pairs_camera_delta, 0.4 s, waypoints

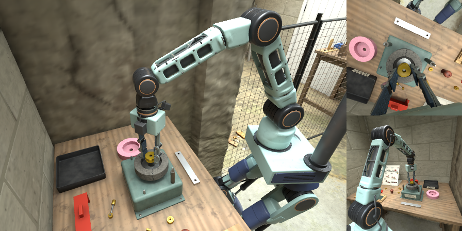R -81 138 742, -1 83 56, 88 27 -38, 40. Base. Camera 1527, 0 -82 -58

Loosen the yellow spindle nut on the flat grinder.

position x=+2 y=-1 z=+1 rotation rx=+0.8 ry=-43.9 rz=-30.3 grip=-12 | base forward=+0 left=+0 turn_left=+0.0
